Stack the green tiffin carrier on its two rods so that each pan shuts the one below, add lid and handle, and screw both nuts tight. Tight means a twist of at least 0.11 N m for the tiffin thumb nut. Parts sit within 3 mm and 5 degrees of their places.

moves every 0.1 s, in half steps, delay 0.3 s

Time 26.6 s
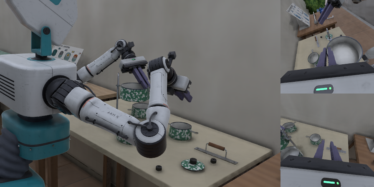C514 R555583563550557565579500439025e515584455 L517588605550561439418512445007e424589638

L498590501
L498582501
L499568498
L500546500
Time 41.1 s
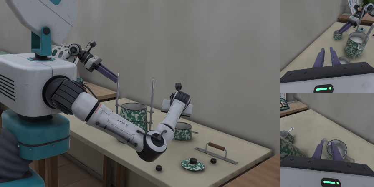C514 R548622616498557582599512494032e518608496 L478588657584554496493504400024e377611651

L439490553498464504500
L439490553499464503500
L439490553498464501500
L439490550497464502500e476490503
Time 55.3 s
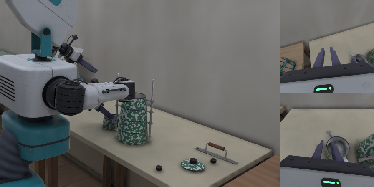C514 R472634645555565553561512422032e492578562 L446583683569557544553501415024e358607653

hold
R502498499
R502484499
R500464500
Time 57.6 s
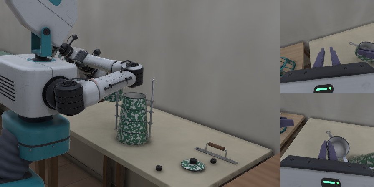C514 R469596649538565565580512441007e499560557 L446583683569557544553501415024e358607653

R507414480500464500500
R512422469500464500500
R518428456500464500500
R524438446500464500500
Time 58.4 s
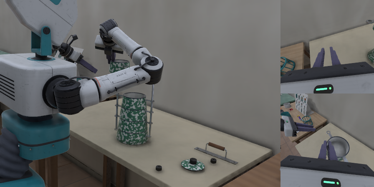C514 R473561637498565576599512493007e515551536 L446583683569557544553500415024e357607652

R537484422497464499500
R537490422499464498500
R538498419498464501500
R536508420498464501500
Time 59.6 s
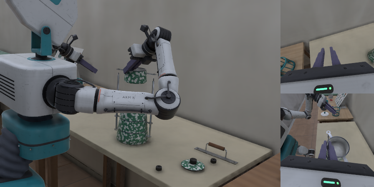C514 R491566596451565558582512556007e528573502 L446583683569557544553501415024e357607652

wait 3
R500502500
R498508501503500501500
R498514501
R500516500
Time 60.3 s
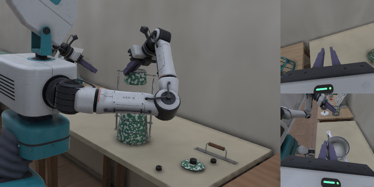C514 R491567597451565558582513556007e528573502 L446583683569557544553501415024e357607652

R502518499
R500522500
R500526500
R500530500
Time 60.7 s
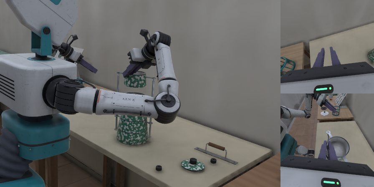C514 R491570597451564558582512556007e528575500 L446583683569557544553501415024e357607652

R499536498
R499538498
R502530499
R500520500
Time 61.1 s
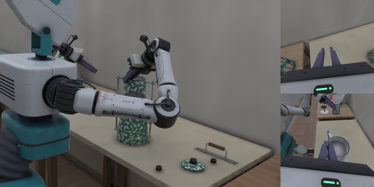C514 R491576597451565558582512556007e528578498 L446583683569557544553501415024e357607652

R500508500
R500502500
hold
hold
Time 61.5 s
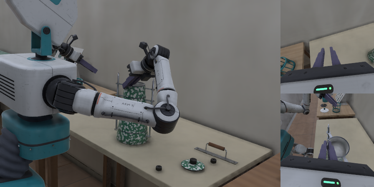C514 R491582597451564558582512556007e528582496 L446583683569557544553501415024e357607652

R500502500500500500517
hold
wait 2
R501482497
R500450493
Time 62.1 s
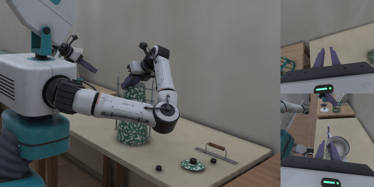C514 R491582596451565558582512556024e527582496 L446583683569557544553501415024e357607652

R501426478500504500500
R501416462499506498500
R515434447499514498526
R536470439501526497500
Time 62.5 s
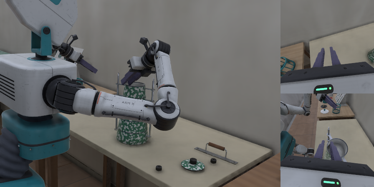C514 R491573594451565559583512555024e528577497 L446583683569557544553501415024e357607652

R552512439501534497500
R560544445501536497500
R563562453501536497500
R563566453501536497500
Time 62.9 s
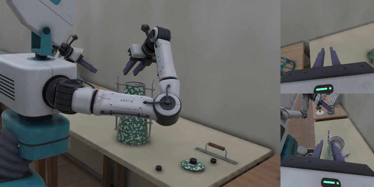C514 R498566582464565567592510539050e527573482 L446583683569557544553501415024e357607652

R563566453501536497500
R563564453500536496500
R563564453500536496500
R563566450500536496500
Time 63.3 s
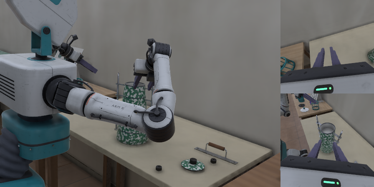C514 R511578572483565574598508515050e521575463 L446583683569557544553500415024e357607652

R562566449500536496500
R563564450502536496500
R563564450502536496500e448454468
R564564448500538496500e463468480
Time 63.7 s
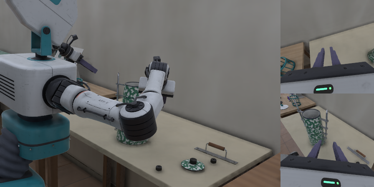C514 R525593562506565576599505487050e506567441 L446583683569557544553500415024e357607652

R564564448500538496500
R562564449501536497500
R560562448501536497500
R560562445500538496500
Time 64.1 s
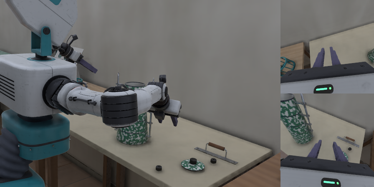C514 R541609549532564570590502457050e493555433 L446583683569557544553501415024e358607653

R558560449500536496500
R553552456500530496500
R539536467501522497500
R517514485
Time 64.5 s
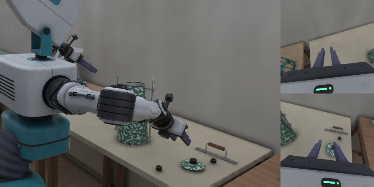C514 R554623538551562559575501434050e492556432 L446583683569557544553501415024e358607653

hold
hold
R500500500
hold
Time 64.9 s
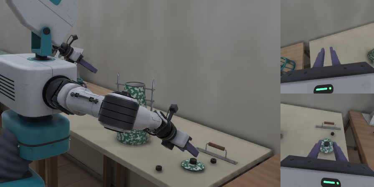C514 R559627534557561555569501428050e493559432 L446583683569557544553501415024e358607652

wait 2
R511514510
R520528518
R522536522
R519538516
R514536512
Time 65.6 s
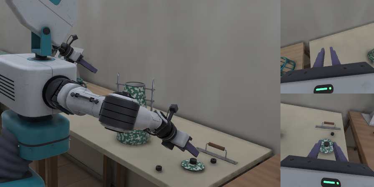C514 R561629535557561555569500428050e497562434 L446583683569557544553501415024e358607653

R507530508
R502516503
R501504502
hold
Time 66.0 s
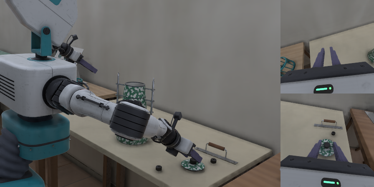C514 R565638539557561555569500428050e502566438 L446583683569557544553501415024e358607653

R500500500500500500460
R500500500500500500460
R500500500500500500460
hold
R500500500500500500460
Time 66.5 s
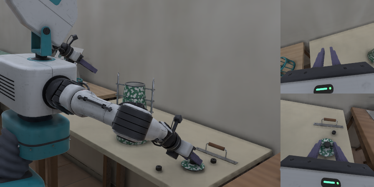C514 R565639539557561555569500427050e502567438 L446583683569557544553501415024e358607653

R500500500500500500473
R500496500
R500482500
R500464500
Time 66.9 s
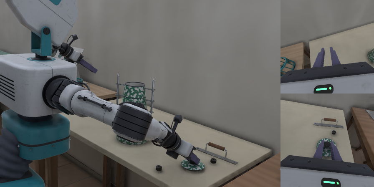C514 R565639539557561555569500427027e502567438 L446583683569557544553501415024e358607653

R500446500
R500434500
R500434500
R500444500
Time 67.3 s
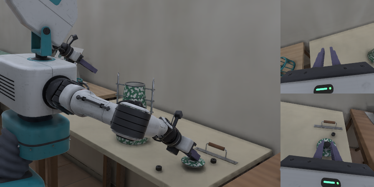C514 R565633539557561554569500427027e501566437 L446583683569557544553501415024e358607653

R502468499
R500490500
hold
hold
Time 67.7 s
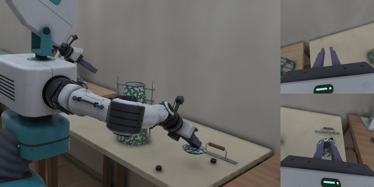C514 R565620539557562554569500427027e497562435 L446583683569557544553501415024e358607653

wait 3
R475476513500494500500
R450450525500488500500
R438432533498482501500
R434426537500478500500
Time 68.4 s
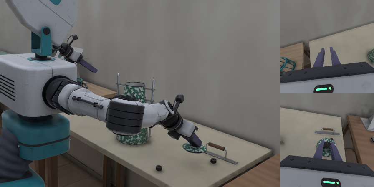C514 R565620539557561554569500427027e497562435 L446583683569557544553501415024e358607653

R435422539500478500500
R440418540500478500500
R439418542500478500500
R439418542503478501500
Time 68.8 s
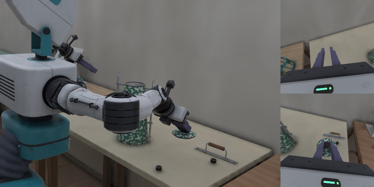C514 R552606546550562561577500437027e495560433 L446583683569557544553501415024e358607653

R434422542503478501500
R431428544500478500500
R427436549500480500500e571536567
R424444555501480502500e575526586 Le497498499
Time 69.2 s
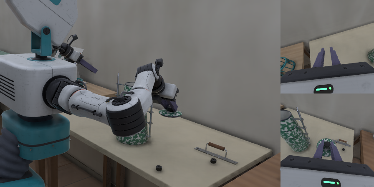C514 R536586555538562569588500452027e501564438 L446583683569557544553501415024e358607653

R424454564501480502500
R428464574500480500500
R438472586500480500500
R449480594503480501500
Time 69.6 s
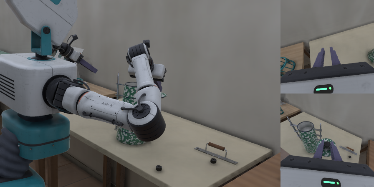C514 R521574564528562574594500465027e513569450 L446583683569557544553501415024e357607652

R464488599503480501500
R473498598502482499500
R481506581502488499500
R491512559
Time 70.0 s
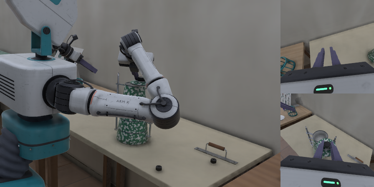C514 R507567583516562577598501479027e526570478 L446583683569557544553501415024e357607652

R497508530
hold
R500500500
hold
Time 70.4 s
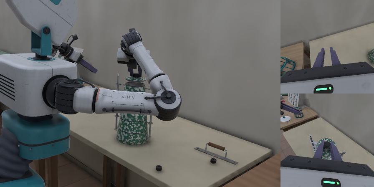C514 R502568601509562578599500489027e529571496 L446583683569557544553501415024e357607652

hold
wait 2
R500510500
R500520500
R499518498
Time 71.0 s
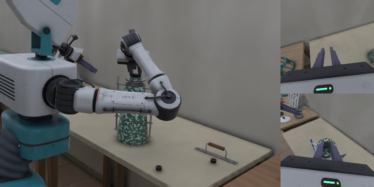C514 R502569602509561578599501488027e529571497 L446583683569557544553501415024e357607652

R499514498
R500512500
R502512499
hold
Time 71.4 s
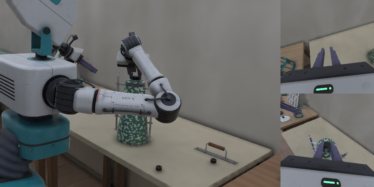C514 R502572602509561578599500488027e528573495 L446583683569557544553501415024e357607652

R500502500
hold
hold
R500500500
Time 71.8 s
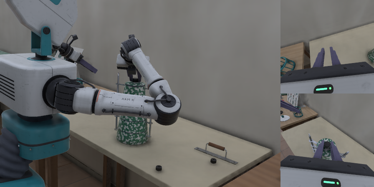C514 R502574602509561579599500488027e528574495 L446583683569557544553501415024e357607652

hold
hold
hold
R500500500500500500517
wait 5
R498496489
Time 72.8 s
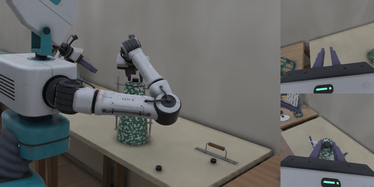C514 R502574602509561578599500488044e528574495 L446583683569557544553501415024e357607652

R496486465
R495474438500502500500
R498466419500506500500
R514468415500510500540
R545484424500512500540
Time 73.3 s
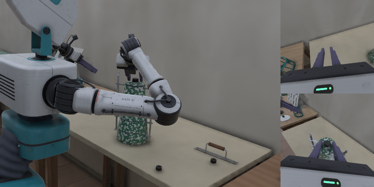C514 R502572596509561579599500488044e528572489 L446583683569557544553501415024e357607652

R574502441500514500540
R594518462500516500540
R599528475500516500540
R600534480500516500540
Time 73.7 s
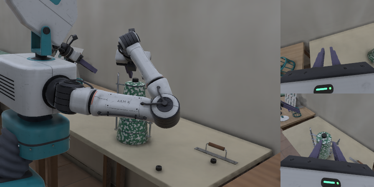C514 R508567579516560578598500480045e524572470 L446583683569557544553500415024e357607652

R595540480501516497540
R593546479501516497540
R591550480502518499522
R586556481502518499500
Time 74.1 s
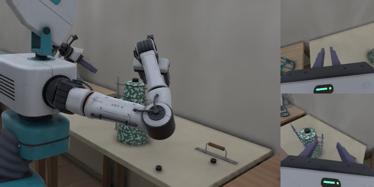C514 R530573574525560576595500469096e518574459 L446583683569557544553500415024e357607652

R582562481500516500500
R579566483502516499500
R577570484501516497500
R571574483501518497500
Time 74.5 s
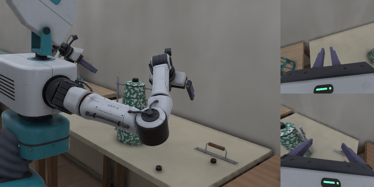C514 R550585570534560573590500457128e514575452 L446583683569557544553501415024e357607652

R568576485502518499500
R568576485502516499500
R568578485502516499500
R567578483500516500500e507520515
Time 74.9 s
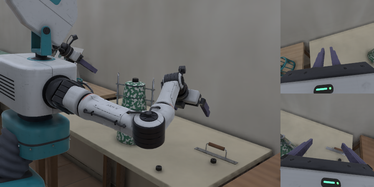C514 R565599567542559569585500448128e513576450 L446583683569557544553501415024e357607652

R562572486500516500500e509522518
R553562487501514497500e507522515
R539546491502510499500
R519522496
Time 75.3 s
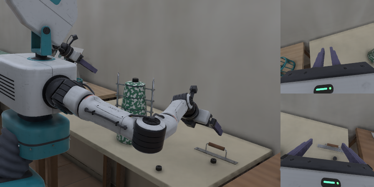C514 R580616563550558564578500438128e514580452 L446583683569557544553501415024e357607652

hold
hold
R500498500
hold
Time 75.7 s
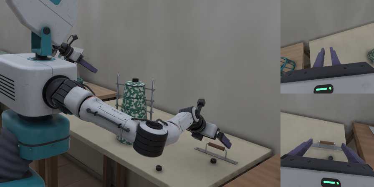C514 R589627561555558560574500432128e515584455 L446583683569557544553501415024e357607652

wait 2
R512516512
R523536523
R525548527
R521550523
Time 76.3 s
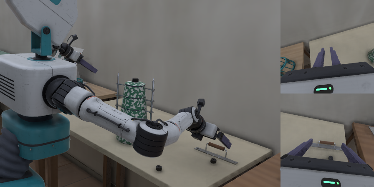C514 R588626561555558560574500432128e515584455 L446583683569557544553501415024e357607652

R514548515
R508540509
R504522502
hold
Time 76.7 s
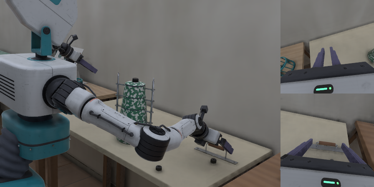C514 R594637567555558560574500432128e517592463 L446583683569557544553501415024e357607652

R500500500
R500500500500500500460
R500500500500500500460
R500500500500500500460
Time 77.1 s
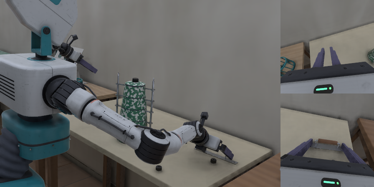C514 R595641568555557560574500432128e517593464 L446583683569557544553501415024e357607652

hold
R500500500500500500460
R500500500500502500490
R500498500500502500490
R500484500500500500490
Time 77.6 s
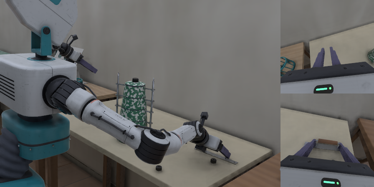C514 R594641568555557560574500432100e517594464 L446583683569557544553501415024e357607652

R500464500
R500442500
R500430500
R500432500
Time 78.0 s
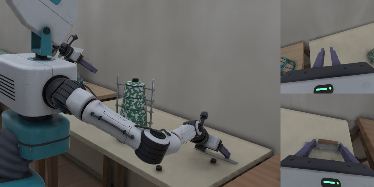C514 R594640568556558560573500432100e517593464 L446583683569557544553501415024e357607652

R501442502
R500466500
R500490500
hold
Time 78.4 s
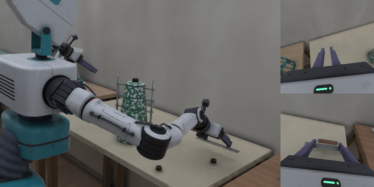C514 R594625568556558560573500432100e518588463 L446583683569557544553501415024e357607652

hold
hold
hold
hold
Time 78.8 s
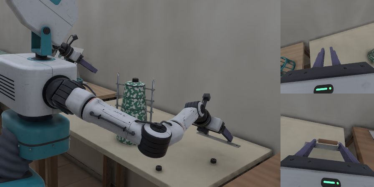C514 R595622568556558560573500432100e518588463 L446583683569557544553501415024e357607652

R481470507500498500500
R463438515500494500500
R453418519499494498500e504472495
R450414521500494500500
R447410520500492500500
R445410521500492500500
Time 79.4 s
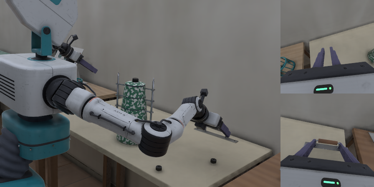C514 R591616569555557561575500433100e518586462 L446583683569557544553501415024e357607652

R446412523500492500500
R448412522501492502500
R446412523501492502500
R446412523500492500500
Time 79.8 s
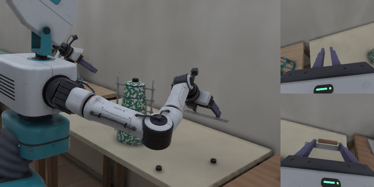C514 R579596574552557564578499437100e520581463 L446583683569557544553501415024e357607652

R440416524500492500500
R434422526500494500500
R427430530502494499500
R420438534500492500500
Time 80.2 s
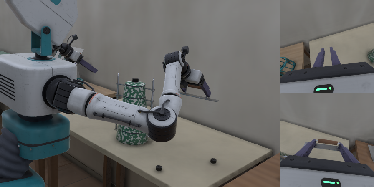C514 R565575579547558567582500443100e525576473 L446583683569557544553501415024e357607652

R414450535500492500500
R408462537500492500500
R406474538500492500500e506472552
R403484537500492500500e504472549
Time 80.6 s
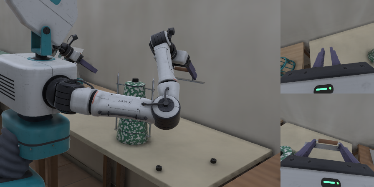C514 R550561585544558569584500446100e527571482 L446583683569557544553501415024e357607652

R402494538500492500500
R402500538501492502500
R404510539501492502500
R411520535500494500500
